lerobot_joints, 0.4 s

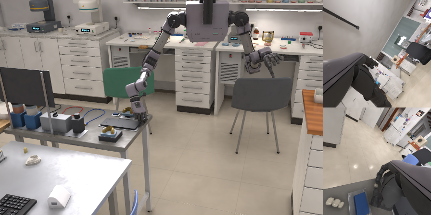R joints -1 31 83 55 -53 -42, 443 -427 -3, 0 0 -100, 87 49 0, 9, tips 16 29 108, 22 64 109, 5 43 74, -11 40 66, -27 37 60. L joints 0 18 125 0 -35 0, 559 337 376, 80 19 -57, -60 25 -76, 96, tips 15 12 123, 26 -105 124, 5 -106 125, -16 -106 122, -40 -102 103. Torso joints 719. Base. Camera 2380 -146 958, -91 -7 -40, -6 100 -3
{"right_j1.pos": -1.3, "right_j2.pos": 30.9, "right_j3.pos": 83.3, "right_j4.pos": 55.0, "right_j5.pos": -53.2, "right_j6.pos": -42.2, "right_grip.pos": 10, "right_thumb_x.pos": 15.8, "right_thumb_y.pos": 29.3, "right_thumb_z.pos": 108.2, "right_index_x.pos": 22.4, "right_index_y.pos": 63.9, "right_index_z.pos": 109.3, "right_middle_x.pos": 5.0, "right_middle_y.pos": 43.5, "right_middle_z.pos": 74.1, "right_ring_x.pos": -11.3, "right_ring_y.pos": 40.1, "right_ring_z.pos": 66.2, "right_little_x.pos": -27.0, "right_little_y.pos": 37.5, "right_little_z.pos": 59.6, "left_j1.pos": 0.0, "left_j2.pos": 17.8, "left_j3.pos": 125.1, "left_j4.pos": 0.0, "left_j5.pos": -35.1, "left_j6.pos": -0.4, "left_grip.pos": 100, "left_thumb_x.pos": 15.0, "left_thumb_y.pos": 12.0, "left_thumb_z.pos": 123.1, "left_index_x.pos": 25.9, "left_index_y.pos": -105.4, "left_index_z.pos": 124.4, "left_middle_x.pos": 5.0, "left_middle_y.pos": -106.2, "left_middle_z.pos": 125.3, "left_ring_x.pos": -16.1, "left_ring_y.pos": -106.3, "left_ring_z.pos": 121.7, "left_little_x.pos": -39.7, "left_little_y.pos": -102.0, "left_little_z.pos": 103.2, "t1.pos": 718.5, "forward.pos": 0.0, "left.pos": 0.0, "turn_left.pos": 0.0}

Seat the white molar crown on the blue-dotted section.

{"right_j1.pos": -0.8, "right_j2.pos": 30.6, "right_j3.pos": 82.1, "right_j4.pos": 55.6, "right_j5.pos": -53.1, "right_j6.pos": -43.4, "right_grip.pos": 6, "right_thumb_x.pos": 15.9, "right_thumb_y.pos": 32.4, "right_thumb_z.pos": 108.0, "right_index_x.pos": 22.4, "right_index_y.pos": 60.3, "right_index_z.pos": 109.2, "right_middle_x.pos": 5.0, "right_middle_y.pos": 43.5, "right_middle_z.pos": 74.2, "right_ring_x.pos": -11.3, "right_ring_y.pos": 40.1, "right_ring_z.pos": 66.5, "right_little_x.pos": -27.0, "right_little_y.pos": 37.5, "right_little_z.pos": 59.3, "left_j1.pos": 0.0, "left_j2.pos": 17.8, "left_j3.pos": 125.1, "left_j4.pos": 0.0, "left_j5.pos": -35.1, "left_j6.pos": -0.4, "left_grip.pos": 100, "left_thumb_x.pos": 15.0, "left_thumb_y.pos": 11.9, "left_thumb_z.pos": 123.1, "left_index_x.pos": 25.9, "left_index_y.pos": -105.4, "left_index_z.pos": 124.4, "left_middle_x.pos": 5.0, "left_middle_y.pos": -106.2, "left_middle_z.pos": 125.3, "left_ring_x.pos": -16.1, "left_ring_y.pos": -106.3, "left_ring_z.pos": 121.7, "left_little_x.pos": -39.7, "left_little_y.pos": -102.0, "left_little_z.pos": 103.2, "t1.pos": 718.5, "forward.pos": 0.1, "left.pos": -0.1, "turn_left.pos": 0.0}
